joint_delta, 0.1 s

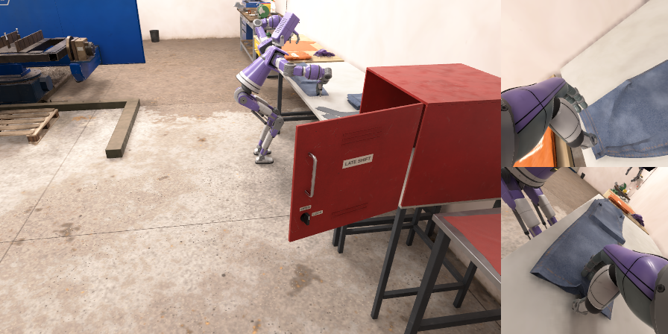R joints 100 91 -68 83 129 -91 -99, 383 -467 815, 0 2 -100, 0 100 2, 47, tips 15 16 124, 21 77 125, 4 78 125, -12 79 122. L joints 67 132 -20 107 129 -63 0, 386 439 1052, -11 0 -99, -99 0 11, 52, tips 14 -13 124, 21 -80 126, 4 -80 125, -13 -80 122. Torso joints 261. Base. Camera -580 -3186 1742, 13 86 -50, 99 -14 0

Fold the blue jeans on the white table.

R497499497501496505499497t500503500i500499500m500499500r500495500 L498500502500500500501501t500500500i500500500m500500500r500500500
